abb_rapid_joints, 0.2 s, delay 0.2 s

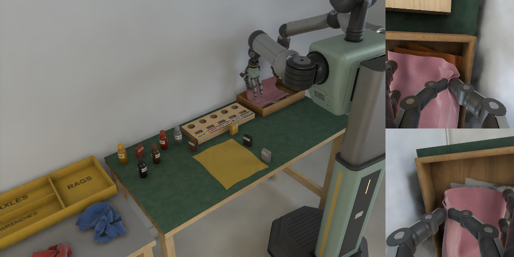R joints 98 15 -126 57 -59 20 -49, 704 -189 114, 11 1 -99, -99 -12 -11, 0, tips 0 -14 144, 23 78 145, 0 3 145, -23 78 145. L joints 95 -6 -128 48 -60 21 -23, 685 27 102, 12 2 -99, 98 12 13, 0, tips 0 9 146, 23 -77 145, 0 -8 148, -23 -78 145. Torso joints 777. Base. Camera -824 1104 1083, 75 -34 -57, -45 -89 -6
T_ROB_R: MoveAbsJ [97.5,14.8,-125.9,57.3,-58.7,19.5,-49.0], vmax, fine, tool0;
T_ROB_R: g_MoveTo 0.0;
T_ROB_R: Set_thumb [0.0,-13.9,144.2];
T_ROB_R: Set_index [23.0,78.0,145.1];
T_ROB_R: Set_middle [0.0,3.1,145.5];
T_ROB_R: Set_ring [-23.0,77.6,145.3];
T_ROB_L: MoveAbsJ [95.0,-5.6,-127.7,48.4,-59.8,21.2,-22.6], vmax, fine, tool0;
T_ROB_L: g_MoveTo 0.0;
T_ROB_L: Set_thumb [0.0,9.3,145.9];
T_ROB_L: Set_index [23.0,-77.5,145.1];
T_ROB_L: Set_middle [0.0,-7.8,148.2];
T_ROB_L: Set_ring [-23.0,-78.0,144.8];
Set_torso [777.2];
Set_base [0.0,0.0,0.0];

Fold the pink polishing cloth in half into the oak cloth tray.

T_ROB_R: MoveAbsJ [95.1,13.2,-124.3,53.9,-64.5,22.2,-48.8], vmax, fine, tool0;
T_ROB_R: Set_thumb [0.0,-8.5,142.0];
T_ROB_R: Set_index [23.0,78.1,144.9];
T_ROB_R: Set_middle [0.0,-7.3,140.8];
T_ROB_R: Set_ring [-23.0,77.6,145.4];
T_ROB_L: MoveAbsJ [92.4,-8.3,-128.9,40.3,-62.9,28.7,-30.6], vmax, fine, tool0;
T_ROB_L: Set_thumb [0.0,-2.4,141.0];
T_ROB_L: Set_index [23.0,-78.1,145.0];
T_ROB_L: Set_middle [0.0,9.7,139.6];
T_ROB_L: Set_ring [-23.0,-78.6,144.5];
